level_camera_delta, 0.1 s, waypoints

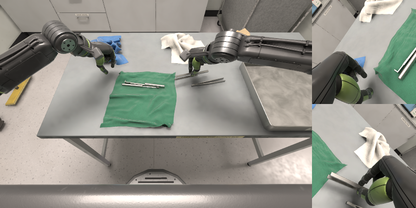R 145 449 432, 0 100 1, -20 -1 98, 0, tips 14 37 124, 18 54 126, 7 45 63, -10 42 56, -22 42 51. L -191 445 449, 0 100 0, -50 0 -87, 13, tips 15 -27 124, 15 -67 126, 6 -43 74, -10 -41 66, -22 -39 60. Base. Head 0 58. Camera 1325, 0 85 53, 100 0 0

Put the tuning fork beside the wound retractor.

R442496495500504500500t504515495i502484494m500500500r500501500l500500500 L501500500500500500501t500500500i500500500m500500500r500500499l501500500 B500499500 E499498
